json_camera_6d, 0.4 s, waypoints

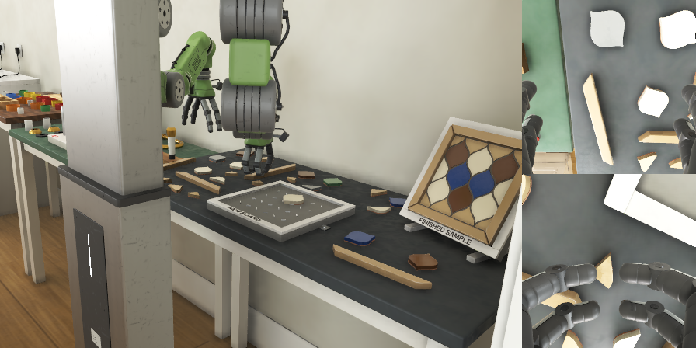R -9 1 1482, -3 96 29, -37 26 -89, 17, tips 18 -17 131, 18 16 130, -18 16 130, -18 -16 130. L -199 -166 1664, -3 96 29, 68 23 -70, 126, tips 18 74 147, 18 -74 147, -18 -74 147, -18 74 147. Base. Camera 463, 3 -96 -29
{"right": {"position": [-0.009, 0.001, 1.482], "rotation": [0.930, 0.131, -0.343, -0.366, 0.261, -0.893], "gripper": 0.017, "thumb": [0.018, -0.017, 0.131], "index": [0.018, 0.016, 0.130], "middle": [-0.018, 0.016, 0.130], "ring": [-0.018, -0.016, 0.130]}, "left": {"position": [-0.199, -0.166, 1.664], "rotation": [0.737, -0.173, 0.654, 0.676, 0.229, -0.701], "gripper": 0.126, "thumb": [0.018, 0.074, 0.147], "index": [0.018, -0.074, 0.147], "middle": [-0.018, -0.074, 0.147], "ring": [-0.018, 0.074, 0.147]}, "base": [0.000, 0.000, 0.000]}

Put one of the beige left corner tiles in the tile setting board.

{"right": {"position": [-0.009, 0.029, 1.492], "rotation": [0.930, 0.131, -0.343, -0.366, 0.262, -0.893], "gripper": 0.017, "thumb": [0.018, -0.017, 0.131], "index": [0.018, 0.016, 0.130], "middle": [-0.018, 0.017, 0.130], "ring": [-0.018, -0.017, 0.131]}, "left": {"position": [-0.199, -0.166, 1.665], "rotation": [0.737, -0.173, 0.654, 0.676, 0.230, -0.701], "gripper": 0.126, "thumb": [0.018, 0.074, 0.147], "index": [0.018, -0.074, 0.147], "middle": [-0.018, -0.074, 0.147], "ring": [-0.018, 0.074, 0.147]}, "base": [0.000, 0.000, 0.000]}
